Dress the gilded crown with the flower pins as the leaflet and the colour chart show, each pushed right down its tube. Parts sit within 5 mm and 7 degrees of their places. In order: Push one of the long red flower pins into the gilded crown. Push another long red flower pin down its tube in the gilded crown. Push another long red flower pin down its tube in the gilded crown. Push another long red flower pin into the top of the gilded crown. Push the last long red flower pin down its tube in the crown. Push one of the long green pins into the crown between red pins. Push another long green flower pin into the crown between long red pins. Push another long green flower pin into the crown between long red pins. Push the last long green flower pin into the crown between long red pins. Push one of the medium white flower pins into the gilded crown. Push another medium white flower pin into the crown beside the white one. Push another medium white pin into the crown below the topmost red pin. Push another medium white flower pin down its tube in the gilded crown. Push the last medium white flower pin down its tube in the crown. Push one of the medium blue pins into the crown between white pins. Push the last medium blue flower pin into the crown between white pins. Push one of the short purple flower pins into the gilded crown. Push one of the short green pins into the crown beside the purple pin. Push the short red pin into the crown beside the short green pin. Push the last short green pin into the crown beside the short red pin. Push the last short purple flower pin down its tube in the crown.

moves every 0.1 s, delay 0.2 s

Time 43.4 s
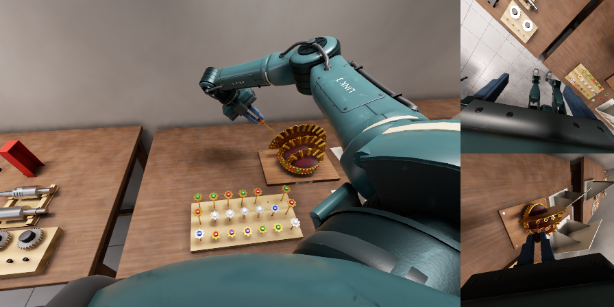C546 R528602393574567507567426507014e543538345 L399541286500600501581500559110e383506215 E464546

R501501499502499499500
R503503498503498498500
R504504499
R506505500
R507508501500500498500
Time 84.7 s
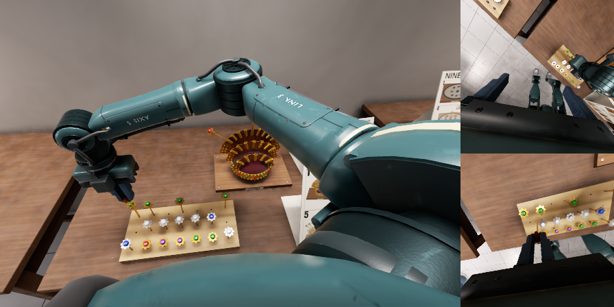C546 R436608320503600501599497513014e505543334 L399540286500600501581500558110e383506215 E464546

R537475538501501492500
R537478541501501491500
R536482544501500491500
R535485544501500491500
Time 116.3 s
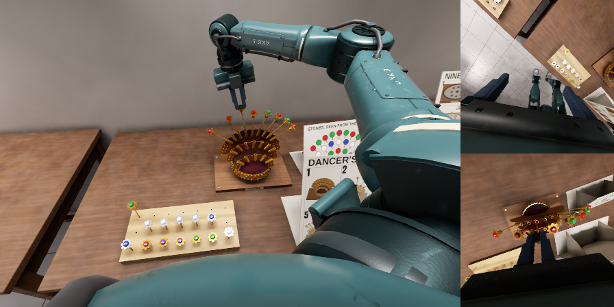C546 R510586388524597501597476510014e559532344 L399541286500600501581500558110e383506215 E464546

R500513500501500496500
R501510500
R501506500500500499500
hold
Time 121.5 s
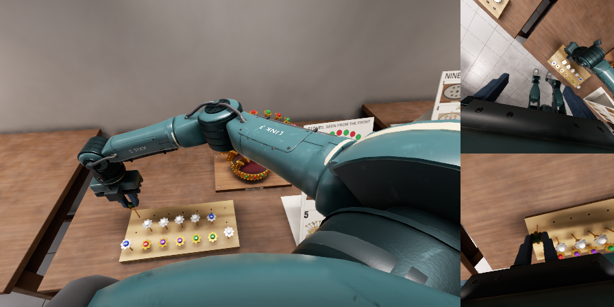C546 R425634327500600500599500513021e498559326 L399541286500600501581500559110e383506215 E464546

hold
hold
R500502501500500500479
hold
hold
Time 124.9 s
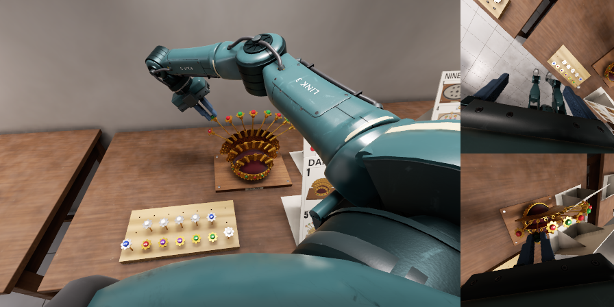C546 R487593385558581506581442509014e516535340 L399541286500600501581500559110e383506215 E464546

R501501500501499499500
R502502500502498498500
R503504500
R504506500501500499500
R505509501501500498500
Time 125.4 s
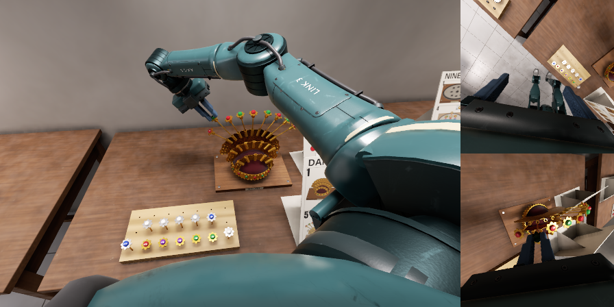C546 R488594385559580509579440509014e516535340 L399541286500600501581500558110e383506215 E464546

R505512501501500496500
R505513501500500496500
R506512500500500496500
R505509500
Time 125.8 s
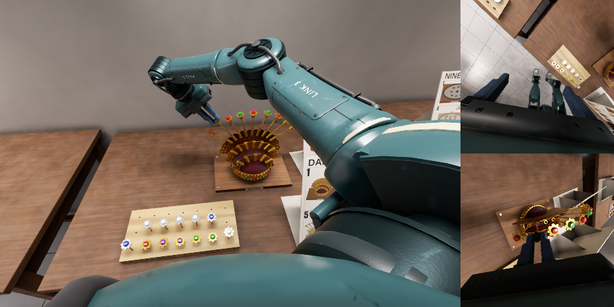C546 R490598386563577509577437508014e517537340 L399541286500600501581500558110e383506215 E464546

R503506500
R502502501
hold
hold
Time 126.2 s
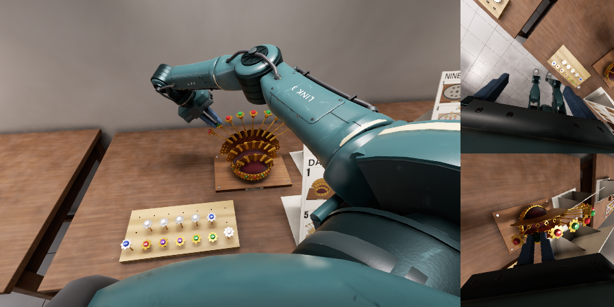C546 R491601386565576510575435508014e516540340 L399541286500600501581500559110e383506215 E464546

R502502500500500500510
R502502500500500500507
hold
hold
R501501501
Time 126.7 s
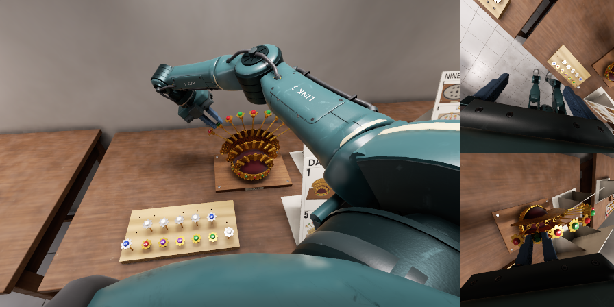C546 R491601386564576510575435508020e516540340 L399541286500600501581500558110e383506215 E464546

R498497501
R494494498
R492493488500500501500
R493495476500500502500
R498503462499500504500
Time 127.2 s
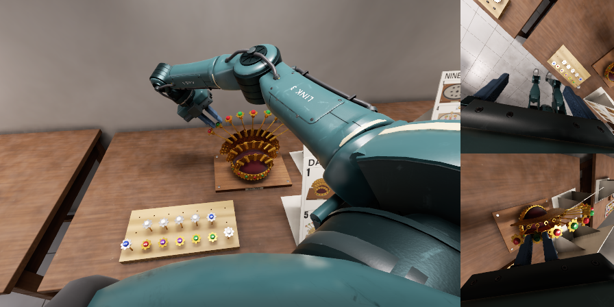C546 R490600385565576509575435508021e515539339 L399541286500600501581500559110e383506215 E464546

R503510452498500506500
R506514447498500509500
R507516446498501511500
R507518448497501514500
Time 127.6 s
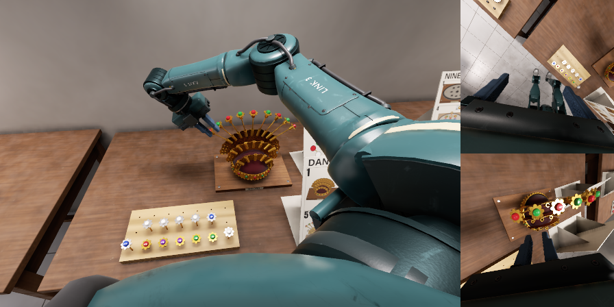C546 R489601371560579509579439509021e524536342 L399541286500600501581500558110e383506215 E464546

R507519452496501516500
R506518458496501518500
R506518463496500518500
R507520463497500519500
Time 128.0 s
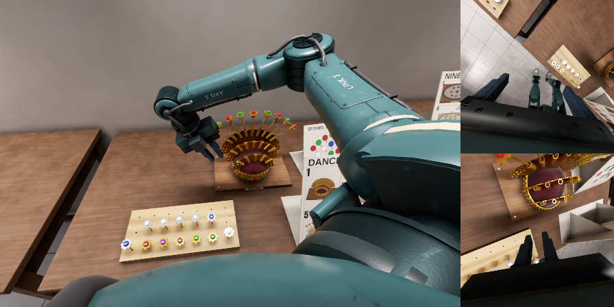C546 R492609350543590507589456511021e540537345 L399541286500600501581500559110e383506215 E464546

R509522460497500518500
R510523456497500515500
R510524454497500512500
R510524456498500509500e513514496
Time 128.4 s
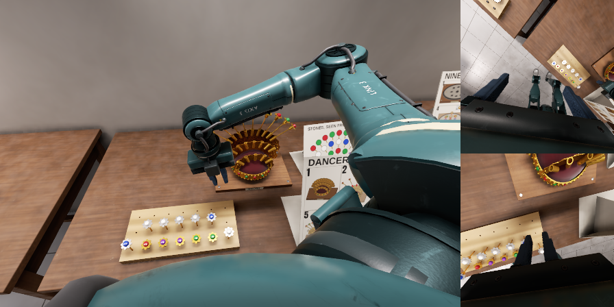C546 R495617333517598504598482513021e556541344 L399541286500600501581500559110e383506215 E464546

R509522461498500507500e508513497
R507517470499500505500e503511498
R505512480499501503500
R502507490
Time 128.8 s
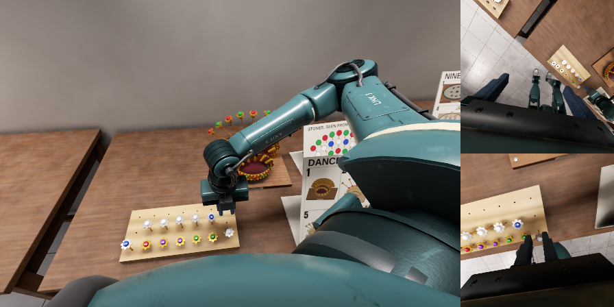C546 R499628315503600501599497514021e563547343 L399541286500600501581500558110e383506215 E464546

R501505496
hold
hold
hold
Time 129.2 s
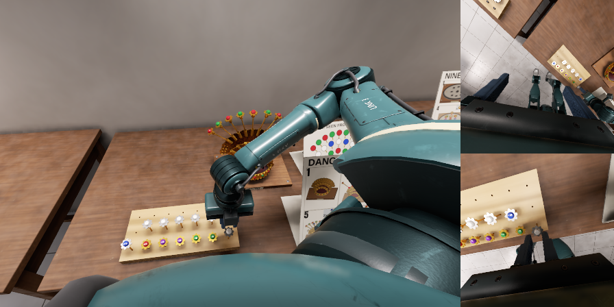C546 R500631310500600500599500513021e563550342 L399541286500600501581500559110e383506215 E464546

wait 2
R500509498
R500518497500499500500
R500520498
R500515500
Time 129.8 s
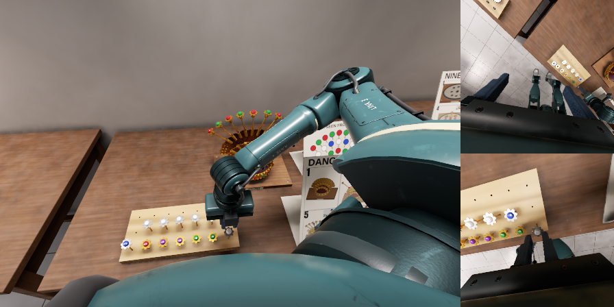C546 R500633309500600500599500513021e563551342 L399541286500600501581500558110e383506215 E464546

R500510500
R500507500
R500504500
hold
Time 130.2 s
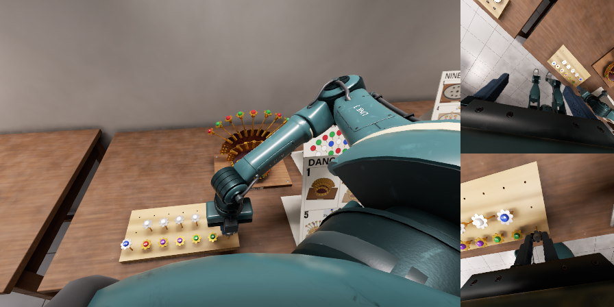C546 R500639309500600500599500514021e561554342 L399541286500600501581500558110e383506215 E464546

hold
R500500500500500500479
hold
hold
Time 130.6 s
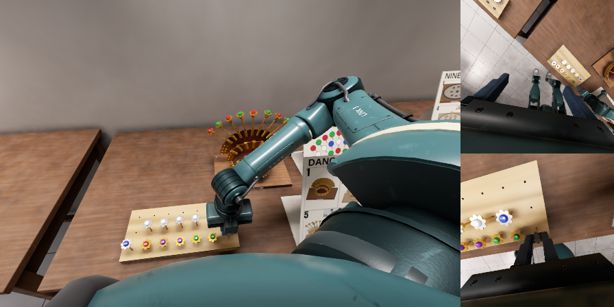C546 R500640309500600500599500514021e561555342 L399541286500600501581500558110e383506215 E464546

hold
R500498500
R500492500
R500482500
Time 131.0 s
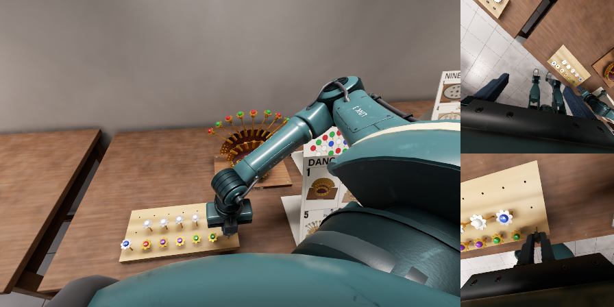C546 R500640309500600500599500514014e561555342 L399541286500600501581500559110e383506215 E464546

R500472501
R506467509500501500500
R514465524498503501500
R521468535497506503500
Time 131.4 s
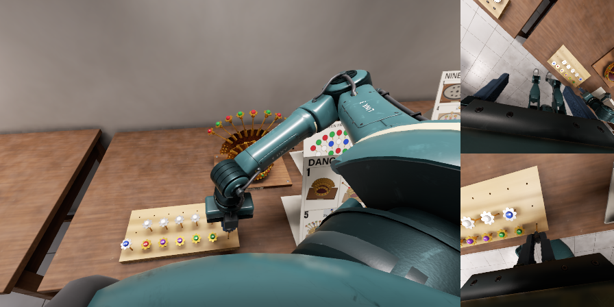C546 R500631309500600500599500514014e563551342 L399541286500600501581500559110e383506215 E464546

R526471540495509504500
R528475540494512505500
R528477539493515505500
R526479534492516506500
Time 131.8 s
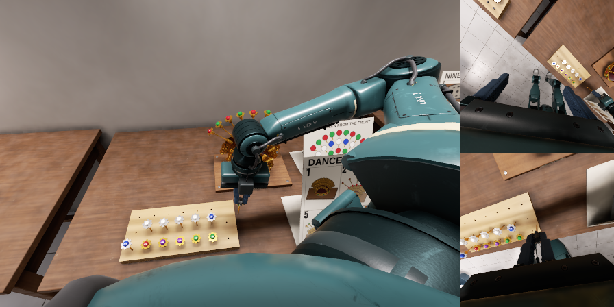C546 R510618324495600494600505503014e582543335 L399541286500600501581500558110e383506215 E464546

R524482529492516506500
R522485525492516506500
R521487522492516506500
R520488520492516507500
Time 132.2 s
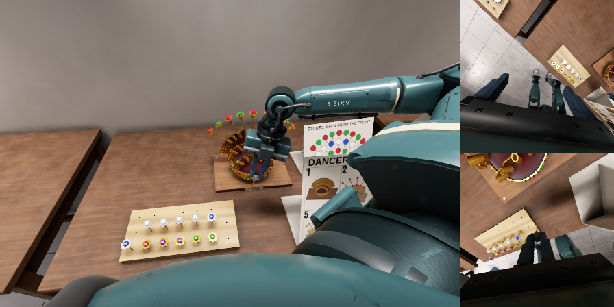C546 R521610337484597485597513479014e599540323 L399541286500600501581500559110e383506215 E464546

R519490518492517507500
R518492518492517507500
R518494518491516506500
R518495517491516506500
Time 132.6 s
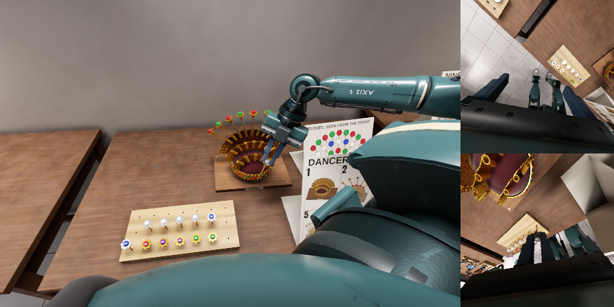C546 R530605345469593479587518454014e606540315 L399541286500600501581500559110e383506215 E464546

R518496517492516506500
R518497518492516507500
R519499519492517507500
R519500520492517506500e503504495 Le500500501
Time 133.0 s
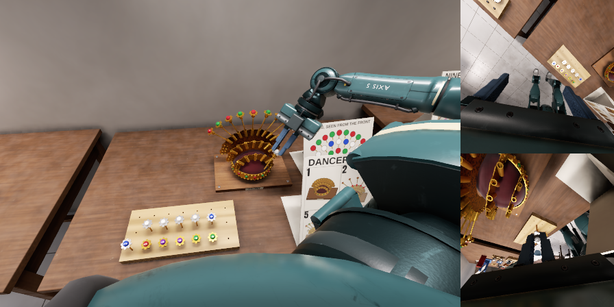C546 R537603353455586476572519433014e610540310 L399541286500600501581500559110e383506215 E464546

R519502520491516506500
R519503522492516507500
R520505523492516507500
R521506525492516506500
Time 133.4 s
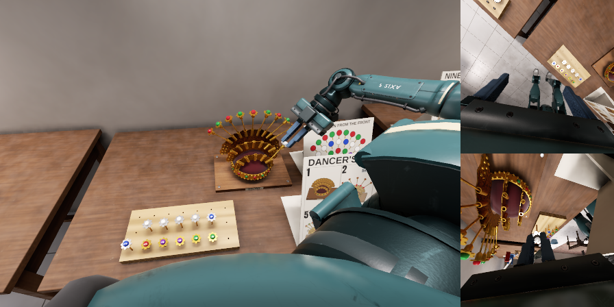C546 R545603361441578478551515415014e611541308 L399541286500600501581500558110e383506215 E464546

R521508528492516506500
R521510529492516506500
R520511529493515506500
R517511525494512505500
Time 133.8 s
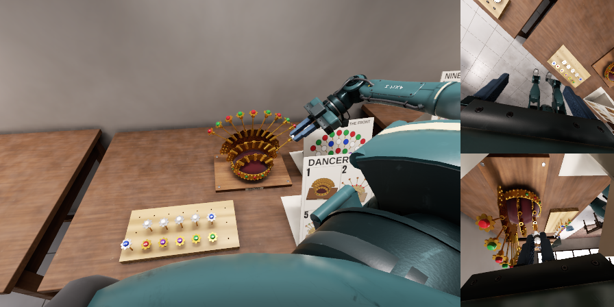C546 R554606372430569485528508404014e609541311 L399541286500600501581500559110e383506215 E464546

R512510520496509503500
R506508513497506501500
R502505506
R501502502
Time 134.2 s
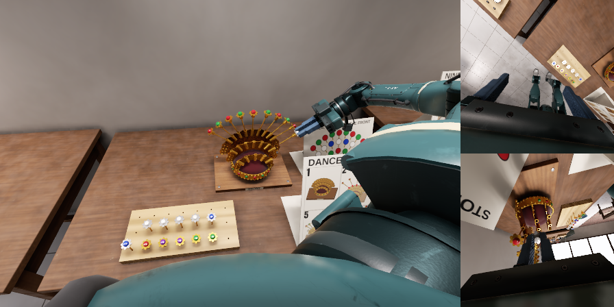C546 R560610382423564491512501401014e603542318 L399541286500600501581500559110e383506215 E464546

R500501501500500501500
hold
hold
hold
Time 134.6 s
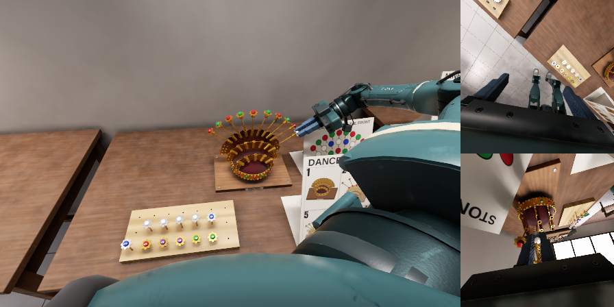C546 R560611383423563492511500401014e602542320 L399541286500600501581500559110e383506215 E464546

hold
R497503496499500501500
R494506493498499502500
R494507494499499502500
R494505497
R495505499
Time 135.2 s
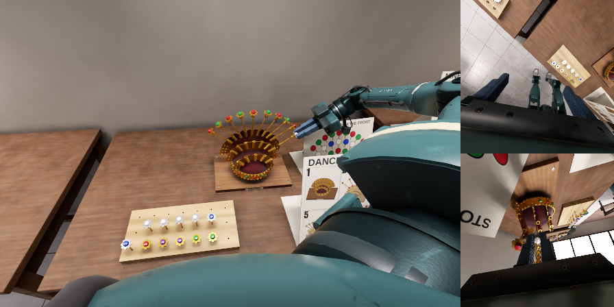C546 R559612381422562490512499401014e601542320 L399541286500600501581500559110e383506215 E464546

R495505499
R494507499500500502500
R492509499499500504500
R492510500499500504500
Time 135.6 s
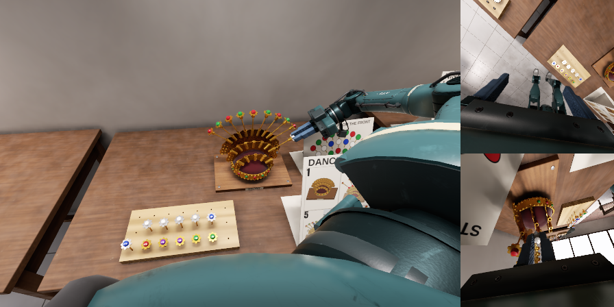C546 R557614380421561490512499401014e601543321 L399541286500600501581500558110e383506215 E464546

R492509500500500503500
R494507499500500502500
R496504499
hold
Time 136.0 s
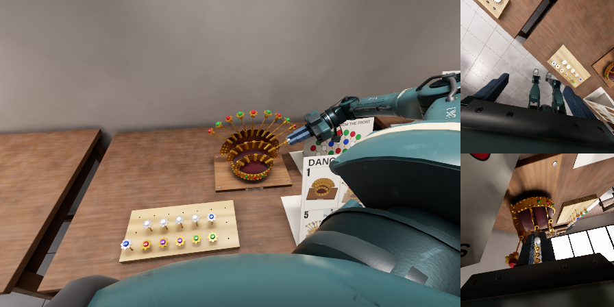C546 R553618380418556489512499401014e598545324 L399541286500600501581500558110e383506215 E464546

hold
hold
R498501500500500500510
R498501500500500500507
hold
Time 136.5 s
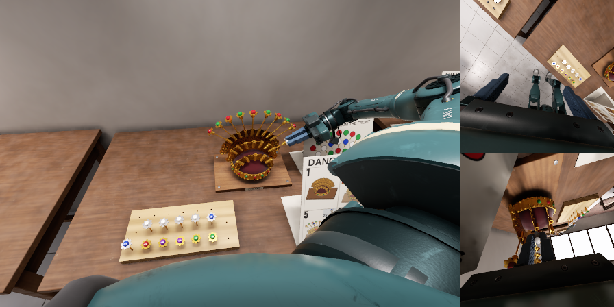C546 R553619380417555490512499401014e598545324 L399541286500600501581500558110e383506215 E464546

hold
R500499500
R505496500
R507490497500499499500
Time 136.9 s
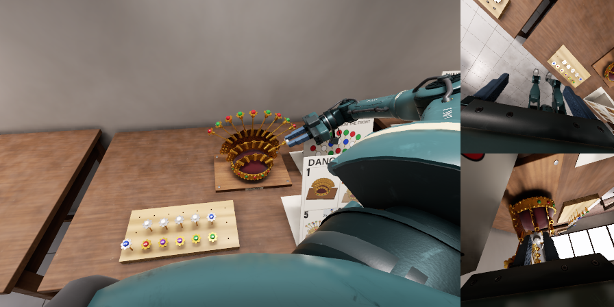C546 R553619380417556490512499401023e597545324 L399541286500600501581500559110e383506215 E464546

R505484491501497497500
R495482481503494494500
R481481471505492491500
R471483467507490489500
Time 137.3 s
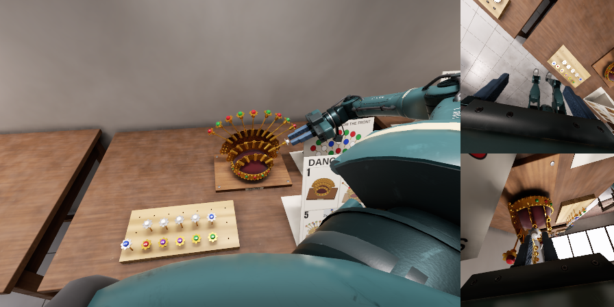C546 R555615378419557488514499401021e601543321 L399541286500600501581500559110e383506215 E464546

R468487468508489488500
R467493470507489487500
R466497472507489487500
R465501474507489488500
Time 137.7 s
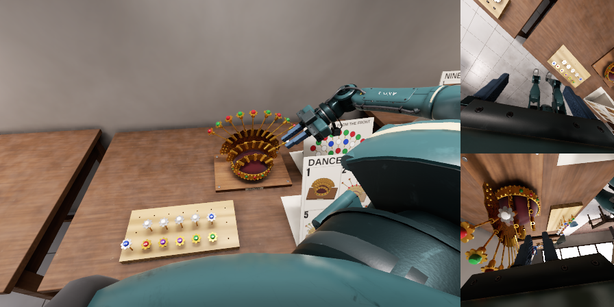C546 R544609366431570485527506404021e609540310 L399541286500600501581500559110e383506215 E464546

R465504476507489488500
R464508476507489488500
R462510477507489488500
R461512477506489488500
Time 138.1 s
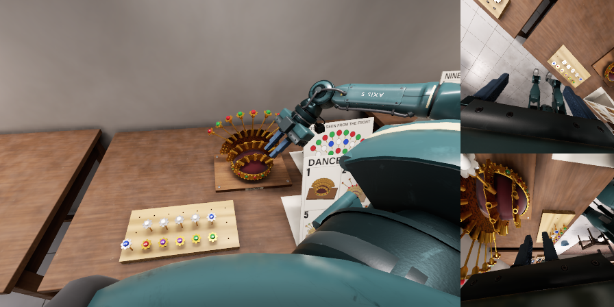C546 R530609355448584484544509410021e608540312 L399541286500600501581500559110e383506215 E464546

R461514477506489487500e467499534 Le500500500
R460516477507490488500
R460516477507490489500
R461518474505491489500
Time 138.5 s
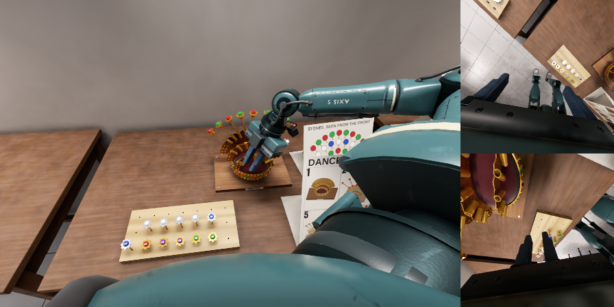C546 R513614345467593486559508420021e598541324 L399541286500600501581500559110e383506215 E464546

R461518474505492490500
R461517475505492491500
R461517473505492491500e435503521
R464516474505493492500e437504514
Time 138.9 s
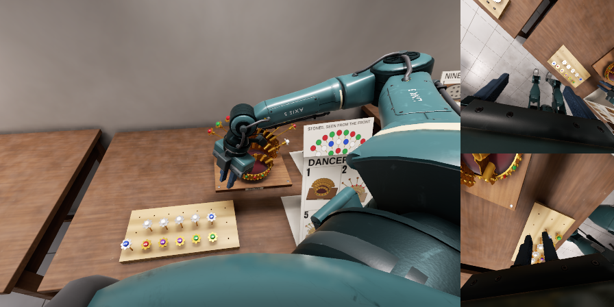C546 R496621335484598492570506429021e576542338 L399541286500600501581500559110e383506215 E464546

R467515475504495493500
R473513478503496495500
R481510484502497497500
R488507491501498499500
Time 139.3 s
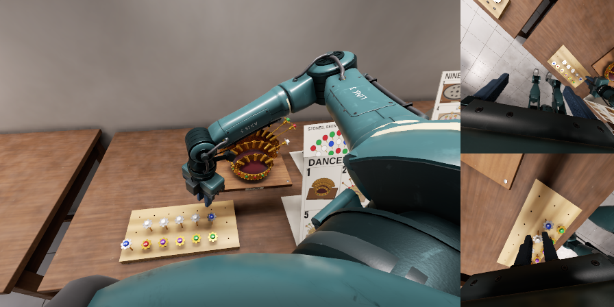C546 R481628324497600498578501437021e549544345 L399541286500600501581500558110e383506215 E464546

R494504496
R498502498500500500500
hold
hold
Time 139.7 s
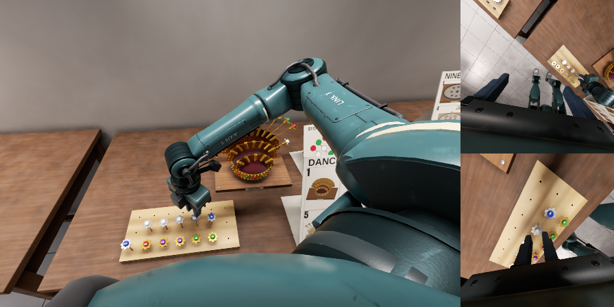C546 R474631320500600500580500439021e539547345 L399541286500600501581500559110e383506215 E464546

hold
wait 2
R500510501
R501519501
R501520500
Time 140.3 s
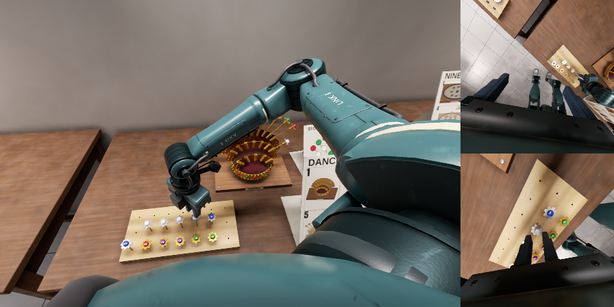C546 R474632320500600500579500439021e539547345 L399541286500600501581500559110e383506215 E464546

R500515500
R500510500
R500507500
R500503500
